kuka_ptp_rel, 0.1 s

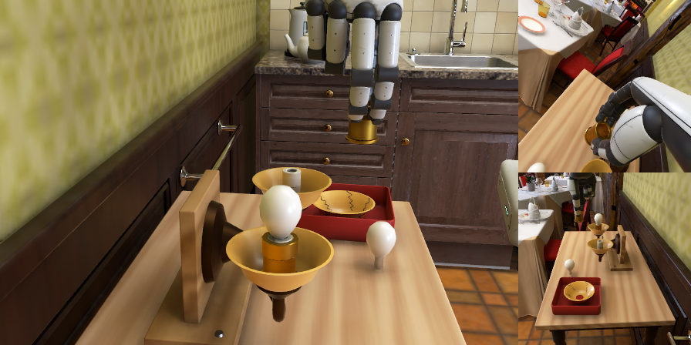R joints -39 11 91 15 74 -96, 417 453 278, 2 0 -100, -20 98 0, 30, tips 22 40 176, 34 91 178, 9 92 178, -14 61 80, -31 59 72. Torso joints 456. Camera 332 1119 413, 30 -90 -33, -95 -32 1

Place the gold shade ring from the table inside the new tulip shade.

PTP_REL {A1 1.54, A2 4.59, A3 -6.13, A4 -3.46, A5 8.83, A6 -10.08}
GRIP(15.2)
